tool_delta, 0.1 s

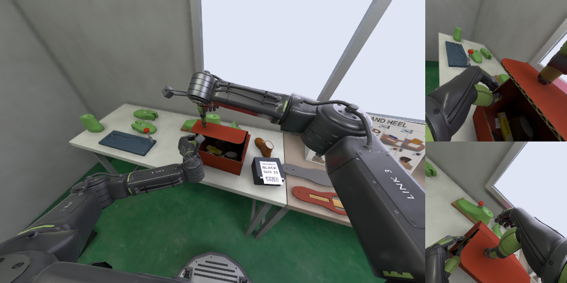R -25 330 478, 2 98 17, 11 -17 98, 72, tips 16 3 124, 21 90 126, 4 91 126, -13 91 122, -27 92 108. L -75 455 476, 38 43 82, 88 9 -46, 0, tips 14 -38 125, 25 -51 125, 6 -50 124, -10 -43 56, -22 -42 51. Base. Camera 608, 0 70 71, 100 0 0

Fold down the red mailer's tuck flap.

R500498507500499501504t499496499i500500500m500500500r500500500l500500500 L501499499500500501500t499470487i494518491m499504498r500500500l501501501 B500500500
